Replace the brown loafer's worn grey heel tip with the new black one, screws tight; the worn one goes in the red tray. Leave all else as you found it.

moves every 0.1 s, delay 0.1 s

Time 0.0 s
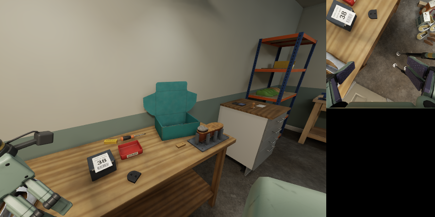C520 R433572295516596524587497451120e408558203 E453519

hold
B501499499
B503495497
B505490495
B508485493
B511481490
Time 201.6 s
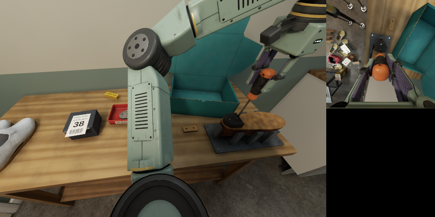C547 R568550322502600502468498595031e488534323 E496546

R500499498499445498500e492484488
R500499498499442498500e496493494
R500500499498443498500e499499499
R501500499498443498500e501500500
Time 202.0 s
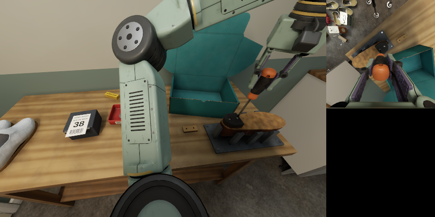C547 R568550321502600503409501542031e485527318 E496546

R502500498498441498500e502500500
R502500498499443498500e502500501
R502500498499442499500e502500501
R502500499498442499500e502501501
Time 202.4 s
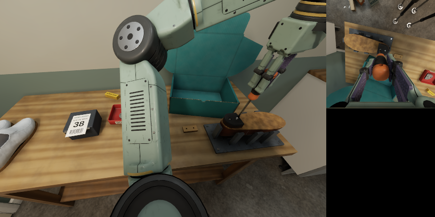C547 R569550321503600503409504460031e485527318 E496546

R502499499498441498500e502501500
R501499499499442498500e501501500
R501500499499443498500e501500500
R502500500499442499500e502500501
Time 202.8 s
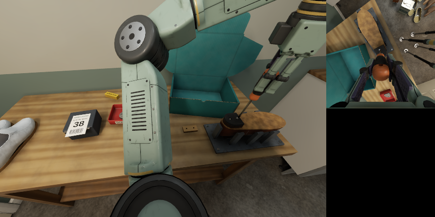C547 R569550320503600503471503404031e486527318 E496546

R501500501498441499500e502500501
R501500501499441498500e501500500
R500500501499442498500e500500500
R500499501499443498500e500500500
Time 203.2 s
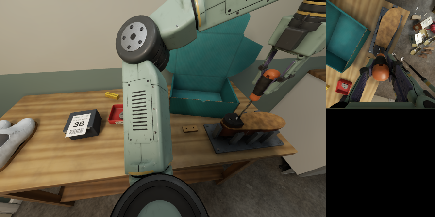C547 R570550320503600503562501421031e487527319 E496546

R500500501498441498500e500500500
R500500501498441499500e500500500
R499500501498443499500e500500500
R499500501499445499500e499500500
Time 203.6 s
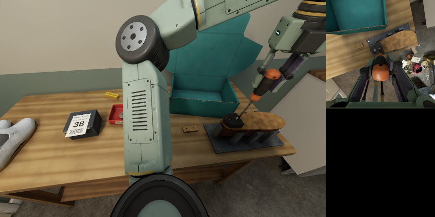C547 R570550321502600502600498496031e487527319 E496546

R499500501500462499500e499500500
R499499500500479499500
R500500500500491500500
R500500500
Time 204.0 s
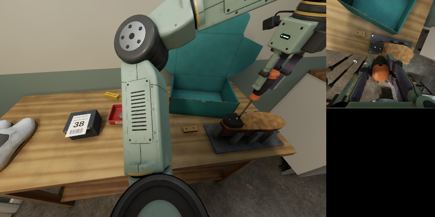C547 R569550321502600503594497535031e486527318 E496546

Re501503502
hold
hold
R500500503
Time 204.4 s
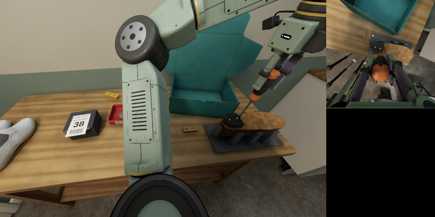C547 R569550321502600503594497535031e486527319 E496546

R500501505
R500505504500503500500
R500507501500509500500
R501505499500528500500
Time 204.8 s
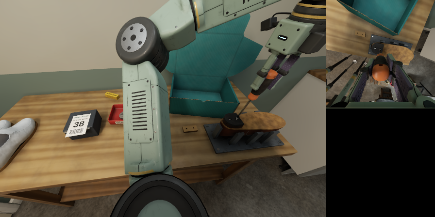C547 R569551323502600503595497532031e486528319 E496546

R502503499501548501500
R502503499501558501500
R501503499501559501500e505512508
R501503498501560501500e500504502
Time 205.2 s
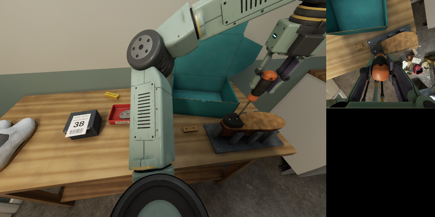C547 R570552322502600503594499465031e490534324 E496546

R500503498501560501500e498501500
R500503498501559502500e499502501
R500503499500560502500e499502501
R499503499500560502500e499502501
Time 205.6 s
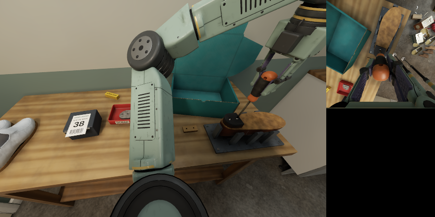C547 R570552321502600504523503403031e490535324 E496546

R499503499501560502500e498502501
R499503499501560502500e498502501
R499503500501561502500e498501501
R498503500501559502500e497502501
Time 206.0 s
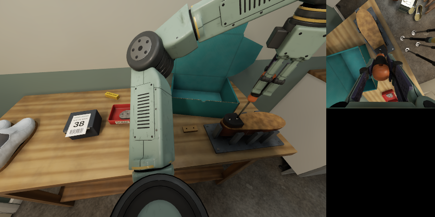C547 R569552321502600504448504414031e489535324 E496546

R498503501501559502500e497502501
R498503501501560502500e498501500
R499503502501560502500e498501500
R499503502501560502500e498501500
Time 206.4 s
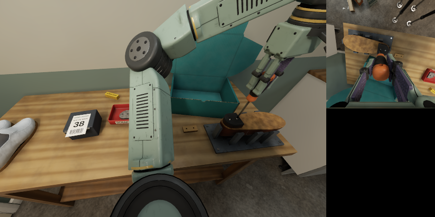C547 R569552321503600503400503495031e488535324 E496546

R499503502501560502500e498501501
R499503502501560502500e499501501
R500503502501560502500e499501500
R500502502501559502500e500501500
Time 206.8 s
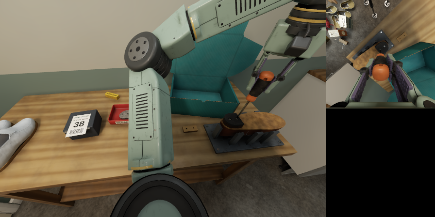C547 R568552322503600503425500566031e488536324 E496546

R501502502501555502500e500501501
R501502501501536501500
hold
R500502501
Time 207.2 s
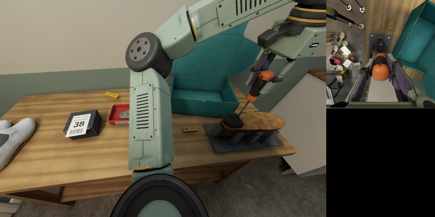C547 R568552322502600503478497598031e489536324 E496546

hold
hold
R500498500500497500500e497495496
R499494500500491500500e496490493
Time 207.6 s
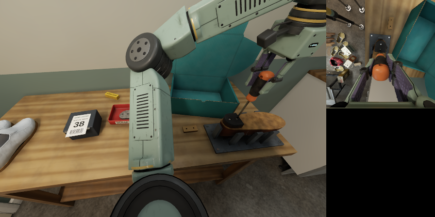C547 R568552322502600503477498597031e488535324 E496546

R499494499499472499500e493484489
R499496498499453498500e489479485
R500499498499444498500e491483487
R500500498499442498500e495491493
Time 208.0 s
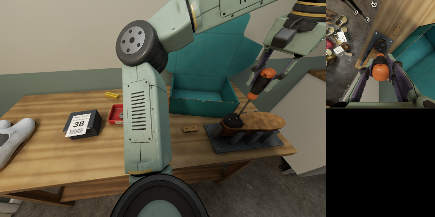C547 R568550322502600503434499575031e486530320 E496546

R500500498498443498500e499498499
R501500498498442498500e501500500
R502500498498443498500e502500501
R502500498499442499500e503500501
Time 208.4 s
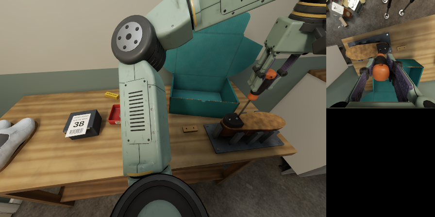C547 R568550321503600503400503501031e485527318 E496546

R502500498499441499500e503500501
R502500498499441498500e502501500
R502499499499443498500e502501500
R502499500498442498500e502500500
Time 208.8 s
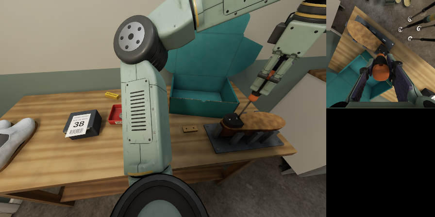C547 R569550320502600503434504425031e486527318 E496546

R502500500498442498500e502500501
R502500500499442498500e502500501
R502500500499441498500e502500500
R501500500499441498500e502500500
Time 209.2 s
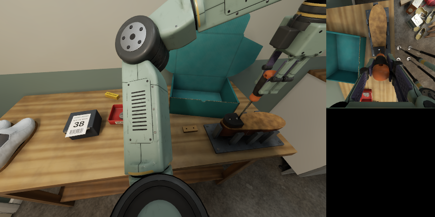C547 R570550320503600503514503401031e486528319 E496546

R501500501498443499500e501500500
R500499502498442499500e501500500
R500500502499442498500e500500500
R499500502499441498500e499500500
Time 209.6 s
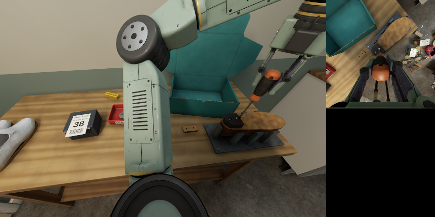C547 R570550321502600503589499454031e487527319 E496546

R499500502499441498500e499500500
R499500501498446499500e500500500
R499500500499460499500e500500500
R499499500500478500500
